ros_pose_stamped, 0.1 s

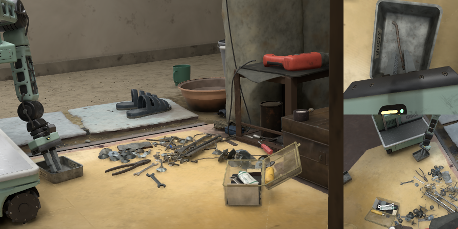R 460 94 21, 20 -36 -91, -87 -49 0, 17. Camera -26 -1762 657, 45 86 -24, 88 -47 -6
pose: {position: {x: 0.4604, y: 0.0945, z: 0.0207}, orientation: {x: 0.845, y: -0.491, z: 0.182, w: 0.109}}
gripper: {position: 0.0174}

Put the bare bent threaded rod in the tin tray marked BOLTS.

pose: {position: {x: 0.4613, y: 0.0937, z: 0.0329}, orientation: {x: 0.845, y: -0.491, z: 0.183, w: 0.109}}
